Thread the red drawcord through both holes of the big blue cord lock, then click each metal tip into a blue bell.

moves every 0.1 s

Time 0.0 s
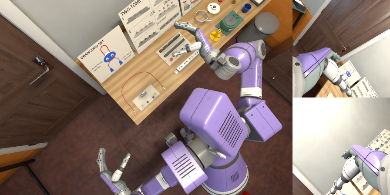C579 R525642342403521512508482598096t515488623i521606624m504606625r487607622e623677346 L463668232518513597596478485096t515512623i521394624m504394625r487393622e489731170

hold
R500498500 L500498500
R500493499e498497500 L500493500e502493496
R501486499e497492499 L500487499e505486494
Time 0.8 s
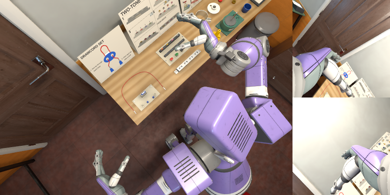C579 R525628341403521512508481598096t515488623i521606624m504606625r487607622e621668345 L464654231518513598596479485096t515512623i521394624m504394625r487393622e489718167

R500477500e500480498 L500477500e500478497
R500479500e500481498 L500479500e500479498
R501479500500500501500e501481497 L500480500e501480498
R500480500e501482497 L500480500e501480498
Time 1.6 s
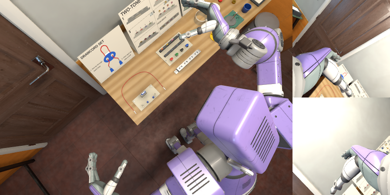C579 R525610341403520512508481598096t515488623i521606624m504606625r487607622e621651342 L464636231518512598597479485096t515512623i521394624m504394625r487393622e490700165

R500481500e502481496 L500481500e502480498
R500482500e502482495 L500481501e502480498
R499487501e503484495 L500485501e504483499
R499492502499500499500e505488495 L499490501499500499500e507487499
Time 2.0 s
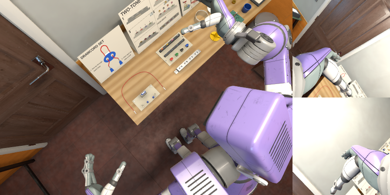C579 R525603341403521512508481598096t515488623i521606624m504606625r487607622e623644340 L464629231518512598597479485096t515512623i521394624m504394625r487393622e491692164

R498499503 L499498502
R499502502
hold
hold
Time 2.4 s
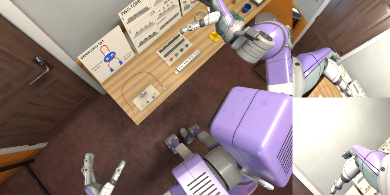C579 R525604342403521512508482598096t515488623i521606624m504606625r487607622e623643339 L463629232518513597596478485096t515512623i521394624m504394625r487393622e492690164

hold
B501500501
B509503508
B523509520
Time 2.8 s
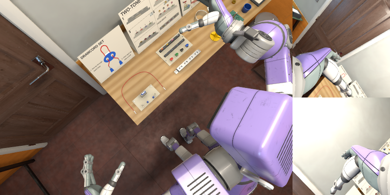C579 R522603342403521510507482598096t515488623i521606624m504606625r487607622e621643341 L462629231517513598597479486096t515512623i521394624m504394625r487393622e491690164

B536515533
B545519542
B547520543
B541517536
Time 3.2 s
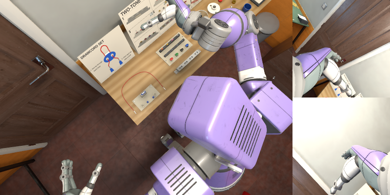C579 R490604345402522499495482598096t515488623i521606624m504606625r487607622e592643354 L444629228505513599598478498096t515512623i521394624m504394625r487393622e483690164

B528512525
B512505512
hold
hold
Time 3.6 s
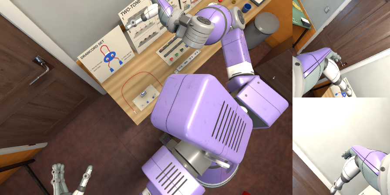C579 R481604345402521496492482598096t515488623i521606624m504606625r487607622e579643359 L439629226502513599598478501096t515512623i521394624m504394625r487393622e479690164

hold
hold
hold
hold
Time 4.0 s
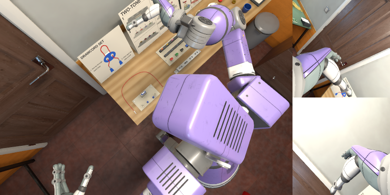C579 R482604345402521496492482598096t515488623i521606624m504606625r487607622e580643359 L440629226502513599598478501096t515512623i521394624m504394625r487393622e479690164

hold
hold
hold
hold
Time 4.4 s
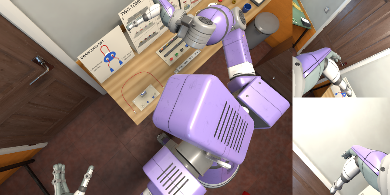C579 R482604345402521496492482598096t515488623i521606624m504606625r487607622e580643359 L440629226502513599598478501096t515512623i521394624m504394625r487393622e479690164

Li499500500m500507500r500502500
Li497500500m500533494r500520501
R500500500 Li495500500m501555473r501551487
Li495500500m502550457r502562457
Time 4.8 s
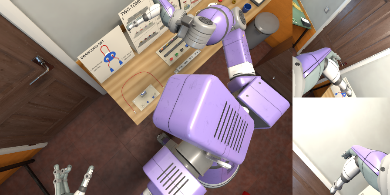C579 R482604345402521496492482598096t515488623i521606624m504606625r487607622e580643359 L440629226502513599598478501079t515512623i517395624m505441609r488433616e479690164

Lm502527461r502541448
Lr502515463
Lm500502492r501500484
Lm500501495r500500494
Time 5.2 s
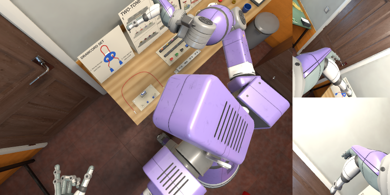C579 R482604345402521496492482598096t515488623i521606624m504606625r487607622e580643359 L440629226502513599598478501072t515512623i515395624m506456578r490460568e479690164

hold
hold
Ri499500500m500491500r500498500 Lm500500499
Ri497500500m500470494r500475500
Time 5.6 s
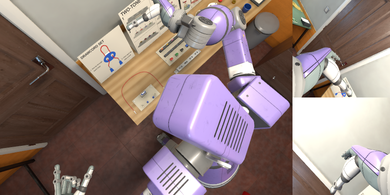C579 R482604345402521496492482598096t515488623i521606624m504600625r488605622e580643359 L440629226502513599598478501071t515512623i515395624m506457575r490460566e479690164

Ri495500500m501447474r501445484
Ri495500500m502450453r502441459
Rm502471457r502463446
Rm501491476r501489464
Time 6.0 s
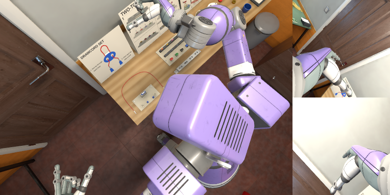C579 R482604345402521496492482598072t515488623i515605624m506544578r489540575e580643359 L440629226502513599598478501071t515512623i515395624m506457575r490460566e479690164

Rm500499493r501499484
Rr501500496
Rm500500499
R500501500499500500500t500503501i500491502r500500499 L500501501500501501500t500497501i500509502
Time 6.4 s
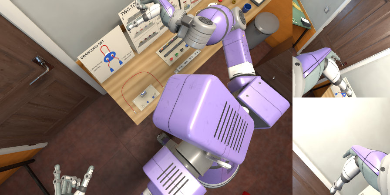C579 R482604345402521496492482598072t515488623i515605624m506544575r490540567e580643359 L440629226502513599598479501071t515512623i515395624m506457575r490460566e479690164

R501507500493499502500t500509502i500486502 L502504505498503505500t500491502i500514502
R501514500486498505500t500511501i500484497 L505508509496505509500t500489501i500516497
R501520500480498507500t500512500i500488492 L507513514495508512500t500488500i500512492
R502525500475499508500t500509497i500489485 L507516517494510515500t500491497i500511485
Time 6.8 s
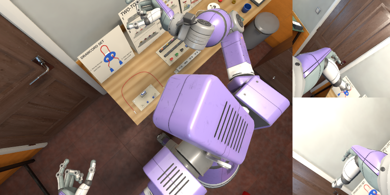C579 R483610344401512490490504599048t515501624i515585620m506544574r490540566e581648359 L442633231509520598599492492048t515499624i515415620m506457575r490460566e481694166

R502530500471499508500t500509492i501489486 L508520520492512518500t500491492i501511486
R503534499468500509500t500512485i501490491 L509522521491513520500t500488485i501510491
R504534499467501509500t500510485i501490496 L510523522492512520500t500490485i501510496
R505535499467502508500t501511489i502490499 L510525522492512519500t501489489i502510499
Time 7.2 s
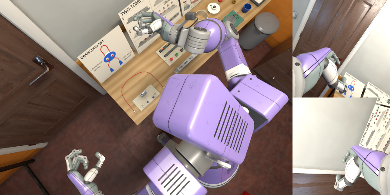C579 R484623344401493489487548587027t516515609i517571608m506544574r490540566e582661357 L447644240518535592595519474027t516485609i517429608m506457575r490460566e484701171

R505537499467503508500t501511496i501489500 L510527522492513519500t501490496i501511500
R505538499467504508500t501510499i500495500 L510527522492513520500t501490499i500505500
R506539498467505507500t501510500i500496500 L511528523491513520500t501490500i500504500
R508539498467506506500 L511528523491512520500
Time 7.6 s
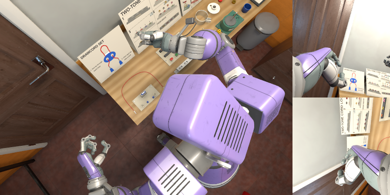C579 R487640344402479503484582555011t517528607i518564608m506544574r490540566e585676352 L451656249522552582579540453011t517472607i518436608m506457574r490460566e489707176

R509540498466507506500i500499500 L510530522491512520500t500495500i500501500
R509541497467508506500t500500498i501494498m500500499r500500499 L510531522492513519500t500500498i501506498m500500499r500500499
R509542496466509506500t500499500i500499500m501500500r500499500 L510532522491513519500t500502500i500501500m500499500r501500500e507508509
R509541497467510505500t500500499i500499500m500500501r500499500 L510532522491513520500t501500500i500501500
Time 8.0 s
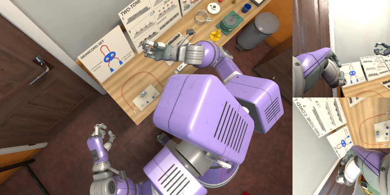C579 R491657344406477526480597511008t517529606i518561607m507543574r490540566e590691343 L456670258519568571554553435008t517471606i518439607m506456574r490460566e493710180

R510543496466511504500t501506498i501495498m500500499r500500498 L511533522492513520500t501494498i501504498m500500499r500500498
R512543495467511504500t500502500i500501500m499500500r500501500 L511534522492513520500t500498500i500499500m500500501r499500500
R513542495467512504500t500502500i500499499r500501500 L512533521492512520500t500499501m500500501
R512542494467513503500t499499501i499504501m500500501r500500501 L513533521491512520500m500500501r500500501
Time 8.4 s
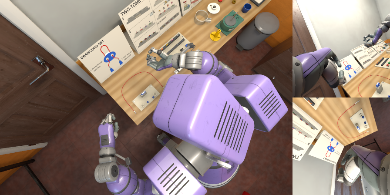C579 R497676343414491550472590467004t518533606i518560607m506543574r490541566e595705330 L460685267509580559524556420005t518468606i518439607m506456575r490460566e496712182

R512543494467514502500t500499501 L512534521491512520500
R513543493468515502500 L511535520492512520500e503502503
R514542493468515502500 L511535519492513519500e502502503
R515542492467516501500 L511536519491513520500t500500499e500501503
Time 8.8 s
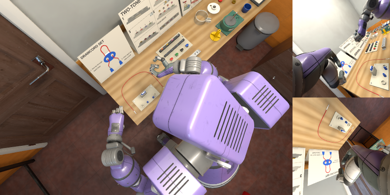C579 R503695340427517566458565437006t518532606i518562607m506543574r490540566e600715313 L465701276495588548493548412006t518468607i518438608m506456574r490460566e497713183

R515541491469517500500 L510535518492512520500
R516542490469518500500 L510536518492513520500
R516539490469518500500 L510535517492513519500
R516538490469518499500 L510534516491513520500
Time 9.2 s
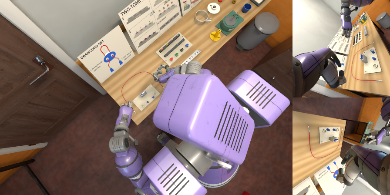C579 R511714336445549567440532427006t518532606i518562607m506543574r490540566e603720295 L468716283477589540464530412005t518468606i518438608m506456574r490460566e496713184

R516538490470519499500e505504467 L510535516491512520500e498503507
R516536490472520498500e512500478 L509533514492512519500e500504508
R515530491475518498500e514498487 L508529512493511516500
R512523492480514498500e514497494 L506523509495509513500
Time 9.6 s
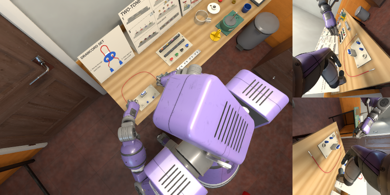C579 R518729331463575555421506439006t518532606i518562607m506543574r490540566e607720285 L471730289459584535444508417005t518468606i518438608m506456574r490460566e495714187

R509518494485511499500e509498494 L504518507496507510500
R506512496490507499500 L503512504497504507500
R503506497495504499500 L502506502
hold
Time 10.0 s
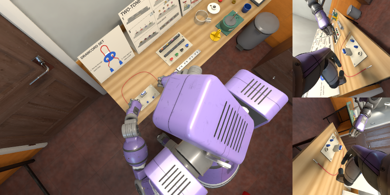C579 R520734329469582548416500446006t518532606i518562607m506543574r490540566e609720282 L472734290454582535440500420005t518468606i518438608m506456574r490460566e495715188

R500500500500500500500
hold
hold
hold
Le486492494
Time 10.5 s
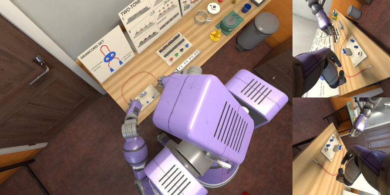C579 R520734329469582548416500446006t518532606i518562607m506543574r490540566e609720282 L472734290454582535440500420005t518468606i518438608m506456574r490460566e495715188

Le474486490
Le471483490
Le473484492
hold
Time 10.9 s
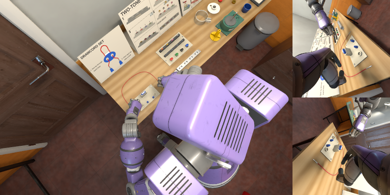C579 R520734329469582548416500446006t518532606i518562607m506543574r490540566e609720282 L472734290454582534440500420005t518468606i518438608m506456574r490460566e484708184

Le492495498
L500500500
hold
hold
